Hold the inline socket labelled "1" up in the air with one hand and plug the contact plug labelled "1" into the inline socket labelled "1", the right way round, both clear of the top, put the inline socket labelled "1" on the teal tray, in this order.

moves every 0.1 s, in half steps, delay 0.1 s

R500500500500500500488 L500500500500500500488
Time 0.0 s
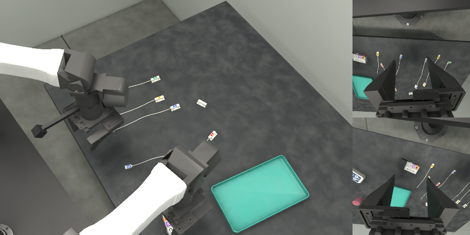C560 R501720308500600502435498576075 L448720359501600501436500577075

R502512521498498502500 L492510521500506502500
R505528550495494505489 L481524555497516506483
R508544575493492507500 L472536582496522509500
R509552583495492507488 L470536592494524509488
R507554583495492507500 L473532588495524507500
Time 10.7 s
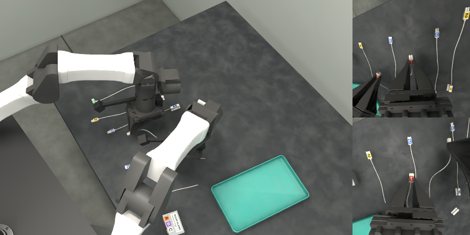C560 R497745363469594514495484599010 L476746381499598479457519589009

R502422511520518504500 L524392505482464478500
R504422509520520504500 L521386508482464476500
R504424509522520502500 L520388510482462478500
R500426508522520502500 L519396510481464480500
R500426510522518504500 L514406511480464486500
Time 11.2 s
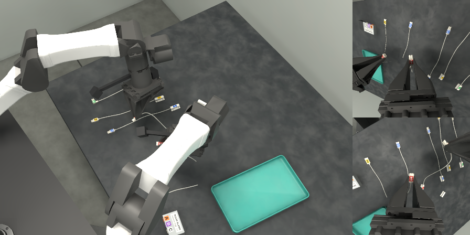C560 R497729365471590531510471595010 L481725382521592468438538569009

R502430511522518504500 L508414510480464490500
R504434511522518504500 L506416511479464492500
R504436511522518502500 L501418515481464492500
R502438513522518502500 L501424516481464490500
R500442512522518502500 L503430515482464488500
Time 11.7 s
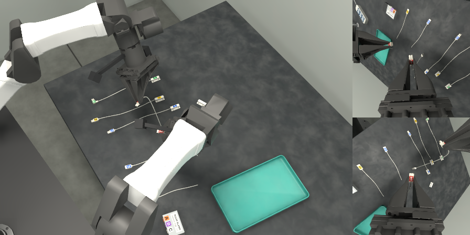C560 R498716367474584548524457587010 L483710385536586463423550541009

R500444512522518504500 L503440515480464486500
R500444512522518504500 L501448515482464486500
R497446514522518504500 L499456514482464486500
R497448514522518504500 L502460513483464484500
R497452514520518502500 L500464512483464484500
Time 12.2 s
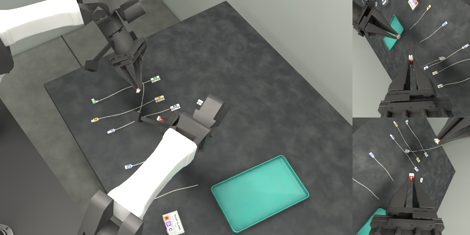C560 R498705371480575564538446575010 L484701389554576464421560509009

R495454515520518502500 L499466514483464484500
R493458517522518502500 L502468513483464484500
R492462519522518502500 L502470511483464484500
R490464520520518502500 L503474505483464484500
R489466524518518501500 L505478505485464485500
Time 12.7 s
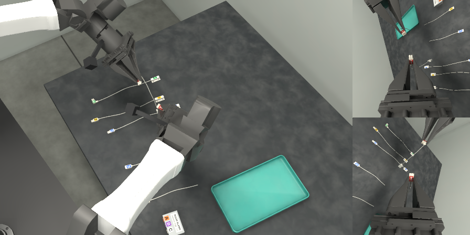C560 R497697375489563577550437560010 L485696390571565473429567476009

R485470526516516501500 L510484500486468487500
R483476527514512501500 L516486491488472488500
R483482523512510500500 L513488484492480490500
R489484516 L509488483495486493500
R495486507506504499500
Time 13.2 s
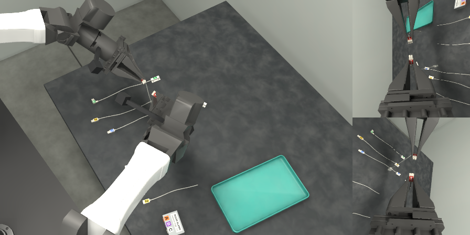C560 R494694381494557582556433550010 L488695390579558483441568456009

hold
R498488502505504497500 L498490498501498496500
R498490500
hold
hold
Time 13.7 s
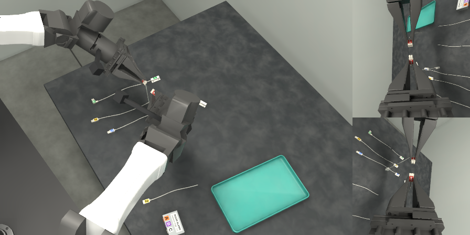C560 R493694382495556583556433548010 L488695389580558483442567455009

hold
hold
hold
hold
hold
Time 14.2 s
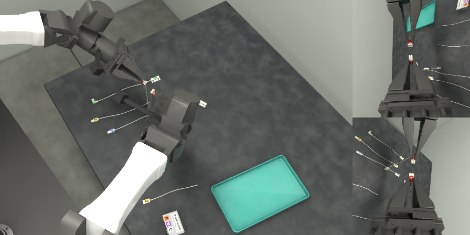C560 R493694382495556583556433548010 L488695389580558483441567455009

hold
L514502490499500496509
L528512483494502497509
L537518479494502497509
L535522478494502497509
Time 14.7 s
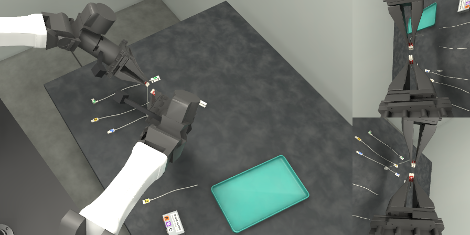C560 R493694382495556583556433548010 L491697387580556481442567454010

L525514484496502497509
L514506492498500498509
L507504497500500500509
L507504497500500500509
L507504497500500500509
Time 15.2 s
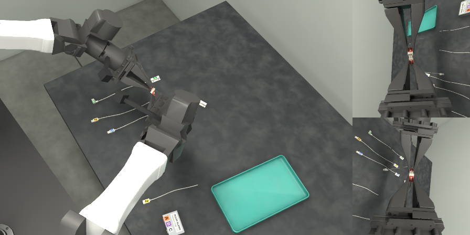C560 R493694382495556583556433548010 L494698385581555480443567453010

L507504497500500500509
L507504497500500500509
L507504497500500500509
L507504497500500500509
L507504497500500500509
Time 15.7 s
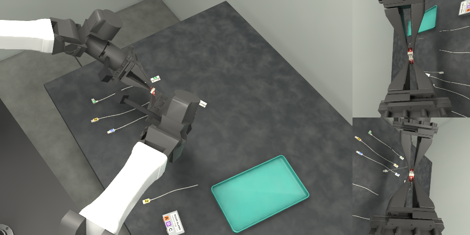C560 R493694382495556583556433548010 L494698385581555480443567453010

L507504497500500500509
L507504497500500500509
L507504497500500500509
L507504497500500500509
L507504497500500500509
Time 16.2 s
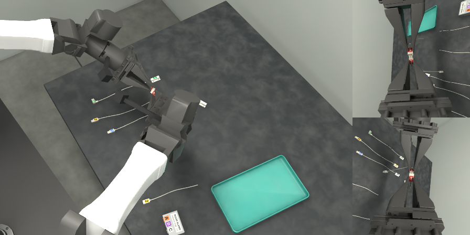C560 R493694382495556583556433548010 L494698385581555480443567453010

L507504497500500500509
R500492498502502498500 L507504495500500500509
R506504501498502500500 L505494487499504496509
R511522504494504499500 L503482476497508493509
R518540503488508500500 L499462465496514487509
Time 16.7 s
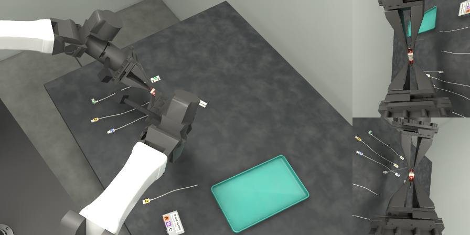C560 R494694382496556583556433548010 L494697384581555479443568454010

R528560501482512499500 L495440452494520480509
R533566498480514498500 L493434450494522478509
R538570495478518498500 L493432452494520478509
R544576492476520497500 L492432456494520478509
R547580491474520499500 L492430458496518479500
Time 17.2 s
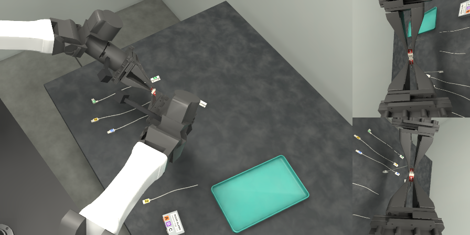C560 R496696382499558582557433548010 L494697384581554478443568454010

R541572489 L493432462496518479509
R527552489482512501500 L494438468497514481509
R507504497500500500500 L496466487500504492500
R491468504514490501500 L497490504502494502500
R491464502514488501500 L495494515504492503500
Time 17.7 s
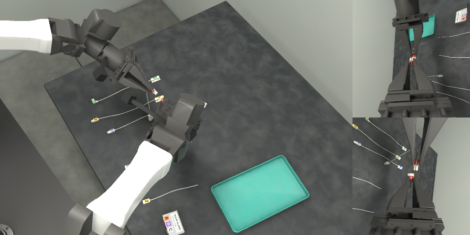C560 R499700382500560580558435549010 L493695382581553475442567454010

L495486515
R504484499 L494478501
R506488501505500495500 L494476491499500496500
R506488501 L496478491
L495482495500500498500
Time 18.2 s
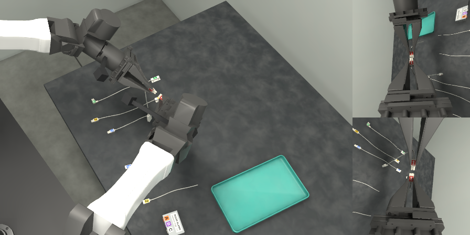C560 R499699382498559581557434549010 L493695382581554477442567453010

hold
hold
hold
hold
hold
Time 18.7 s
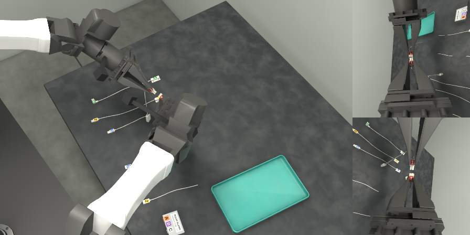C560 R499699382499558581557434548010 L492695382581554476442566453010

hold
hold
hold
hold
R500484498505498507500 L500488498498498498490
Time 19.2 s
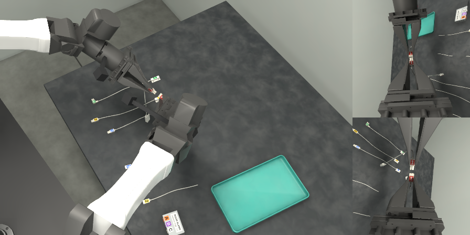C560 R499699382499558581557434548010 L492695382581554476442566453010

R496480499505498515500 L502492500496496499500
R489480502506496513500 L502492500496496499500
R480486506505494507500
R482484507504494503500 L501494496498500500500
R480480506506494501500 L501496494
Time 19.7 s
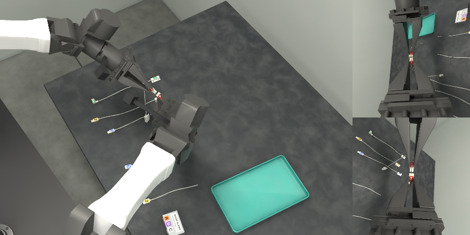C560 R496697382492556582561437549010 L493695383581554477442565450009

R472472509510490502500 L503500486498504500500
R464466507511486504500 L503502484
R462464509511484504500 L503502482498504500500
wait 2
R455476514 L504532480498502508500
R443482520509480504500 L503562474499502516500
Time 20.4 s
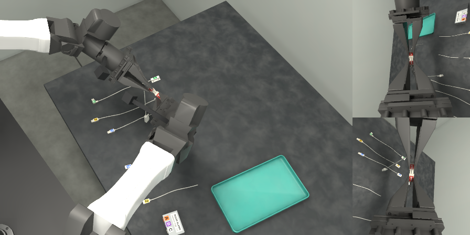C560 R495697382491556582560437549010 L493695382581554476442565451009

R420470523515470505500 L502586466498504522500
R399452528523462508500 L502600456497506526500
R395442527525460507500 L501596453495508526500
R395432525
hold
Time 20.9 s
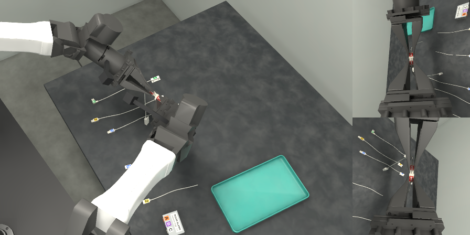C560 R495701383491559580561440552010 L493700382578559479440563450009

hold
R392412522533458506500 L497570451
R368392522541448510500 L499574441492514519500
R339368520549436511500 L501578429492518519500
R311346517559424513500 L502582415490520519500
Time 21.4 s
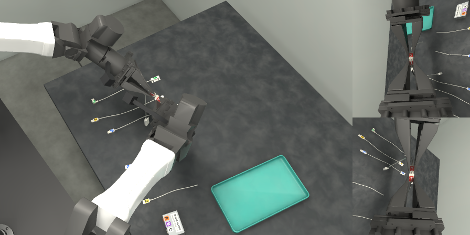C560 R494701383491559580561440552010 L494701382578559479440562450009

R288324512566412515500 L504586407490524520500
R275312508570406515500 L503590399490526520500
R273310507570406515500 L503590397
hold
hold
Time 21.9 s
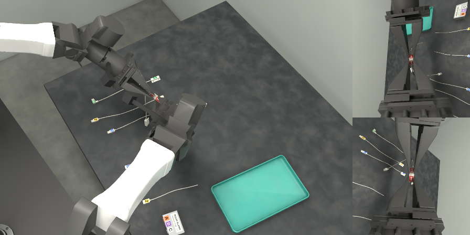C560 R493701384490559580560439552010 L494701381578559479439562450009

R297330510564416514500 L503584411490524519500
R320348514557426513500 L502578423490520519500
R350368518549438511500 L505566434491516515500
R380390522541450510500 L506554446493514513500
R410412522531462506500 L506542458494510509500
R439432519524474505500 L504528470497508506500
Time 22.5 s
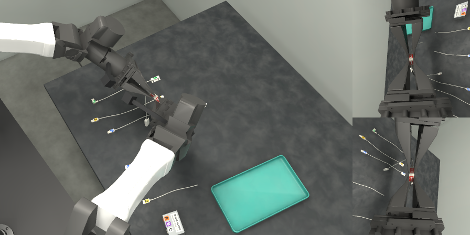C560 R494702383491560580561440552010 L494701382578559479439562450009

R465452514516484503500 L501516482497504504500
R486472508508494502500 L500506492498502500500
R502486500502500500500 L500498498500500500500
R513496496500504498500 L499492504500498498500
R515498495498506498500
L500492500
R509500498
hold
L500490502500500498511
hold
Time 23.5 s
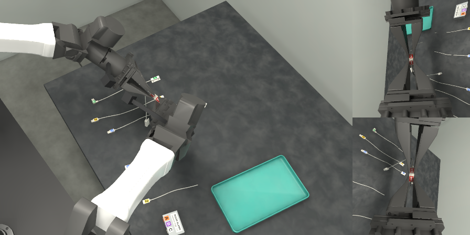C560 R496703383493561579561440552010 L494701382578559480440562450009

L500490498
hold
R509498498 L500492502500498498510
R504496499500502500500 L500496502
R498496500500500500500 L497496506500500500500
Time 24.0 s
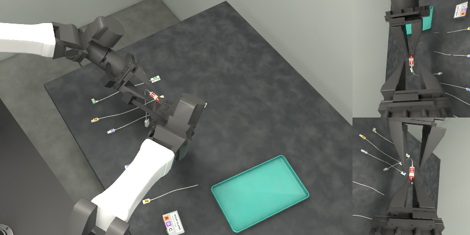C560 R496703383493561579561440552010 L494701382578559480440562450030

L479486512
R508496500500500500500 L461472521500500500500
R543496500 L450462537
R580496499 L445464544
R606502488498498500500 L444474548
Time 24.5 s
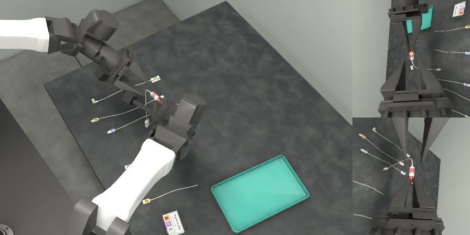C560 R500702383493561579561440552010 L488697388578559481440563450030

R607510472496496499500 L444482548
R601514460496496499500 L447486551
R595514453496496499500 L452488548
R591516448494494499500 L468490530
R588518444494494497500 L484486511
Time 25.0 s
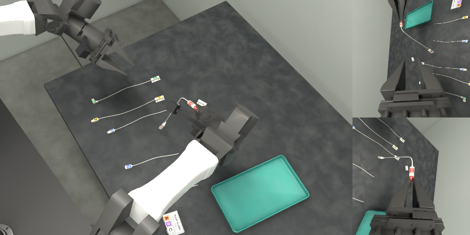C560 R525704374493564577559440555010 L477695400578560480440561449030

R585524437494494497500
R582528432494492497500
R580532434493492497500
R578538433491492496500
R574544431491490496500
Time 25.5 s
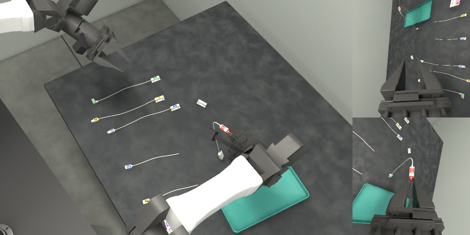C560 R546711359493569572553441561010 L476695401577560480439561449030

R572550430491490496500
R570560432489488494500
R563570437485486493500
R551586445481486490500
R540602451480486490500
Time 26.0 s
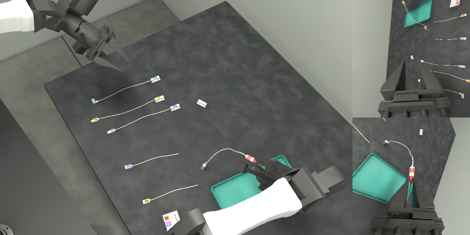C560 R563723344492575565541443571010 L476695401577560480439561449030

R522618457475484491500
R510620471476484489500
R498616477478484488500
R486612487480484486500
R485580495486488487500
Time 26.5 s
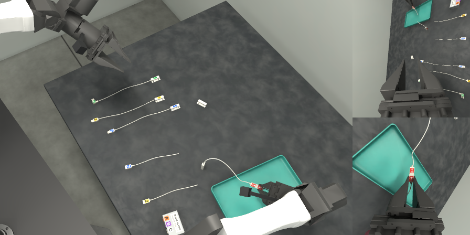C560 R567751336492586550527454584010 L476695401577560480439561449030

R495542503
R507518505
R509512504
R507508503501498494500
hold
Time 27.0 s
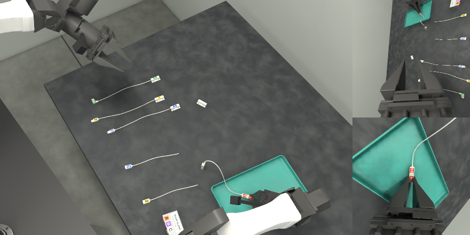C560 R566762336494588546523456587010 L476695401577560480439561449030

hold
R500502500498498498510
R500498500498498498516
R500492500
R500480500
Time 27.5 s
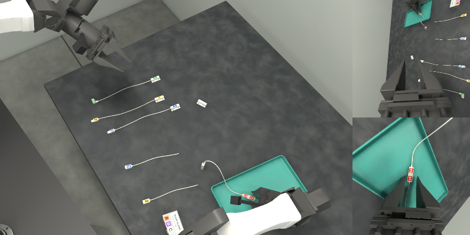C560 R566762337494588546523456587026 L476695401577560480439561449030

R500450498
R503418494
R506398489
R510392481
R510392471
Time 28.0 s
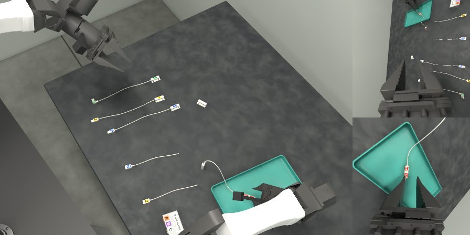C560 R565748335492589545523457587026 L476695401577560480439561449030

R509402465503500493500
R505436472
R501466484
hold
hold
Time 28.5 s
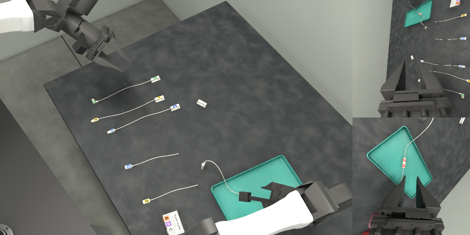C560 R567736330495588546522456587026 L476695401577560480440561449030

hold
hold
hold
hold
hold
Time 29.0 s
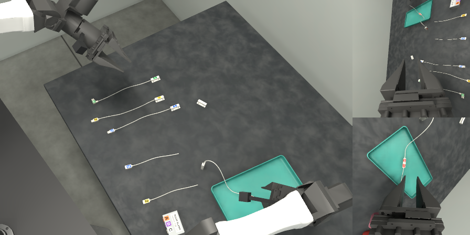C560 R567736330495588546522456587026 L476695401577560480440561449030

hold
hold
hold
hold
hold
